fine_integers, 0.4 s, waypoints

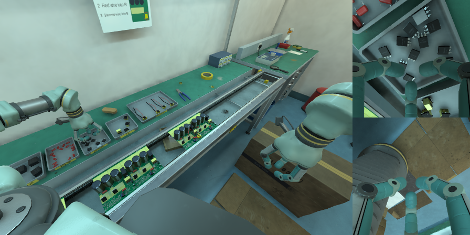R 420 -161 279, 1 0 -100, -13 -99 0, 17, tips 0 -17 146, 14 8 146, -14 8 146. L 367 624 122, -2 -1 -100, 46 89 -2, 24, tips 0 21 132, 16 -10 132, -17 -10 132. Base. Head 22 42. Camera 128 53 671, 67 27 -69, 38 -93 1
42012,-16075,27861,31334,-1968,106,1716,0,-1682,14636,1440,817,14631,-1428,800,14606,36680,62427,12228,-7461,-30392,271,2354,0,2080,13204,1646,-958,13183,-1678,-984,13169,0,0,0,3850,7342

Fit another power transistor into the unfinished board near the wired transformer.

42001,-16046,27865,31335,-1974,88,1723,0,-1691,14636,1452,815,14628,-1441,798,14602,37091,62704,12033,-6689,-30671,28,2602,0,2075,13272,1885,-1028,13247,-1900,-1071,13259,5,-4,2,3839,7341
